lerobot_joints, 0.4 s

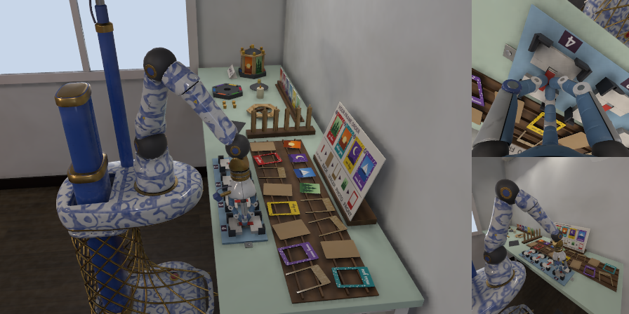R joints 66 17 31 126 -24 34 -108, 345 -241 32, 6 -15 -99, 0 99 -15, 4, tips 0 -14 146, 5 4 145, -9 5 144. Torso joints 484. Base. Camera 208 -1267 895, 9 85 -52, 99 -11 0
{"j1.pos": 65.8, "j2.pos": 17.3, "j3.pos": 30.8, "j4.pos": 125.7, "j5.pos": -23.7, "j6.pos": 34.3, "j7.pos": -107.8, "grip.pos": 3, "thumb_x.pos": 0.0, "thumb_y.pos": -13.7, "thumb_z.pos": 145.9, "index_x.pos": 4.9, "index_y.pos": 3.8, "index_z.pos": 144.9, "middle_x.pos": -8.7, "middle_y.pos": 4.6, "middle_z.pos": 144.5, "t1.pos": 483.9, "forward.pos": 0.0, "left.pos": 0.0, "turn_left.pos": 0.0}

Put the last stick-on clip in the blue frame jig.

{"j1.pos": 65.8, "j2.pos": 17.3, "j3.pos": 30.8, "j4.pos": 125.5, "j5.pos": -23.6, "j6.pos": 34.4, "j7.pos": -107.9, "grip.pos": 15, "thumb_x.pos": 0.0, "thumb_y.pos": -17.9, "thumb_z.pos": 146.7, "index_x.pos": 18.1, "index_y.pos": 10.4, "index_z.pos": 147.4, "middle_x.pos": -15.7, "middle_y.pos": 8.6, "middle_z.pos": 146.5, "t1.pos": 483.9, "forward.pos": 0.0, "left.pos": -0.2, "turn_left.pos": 0.0}
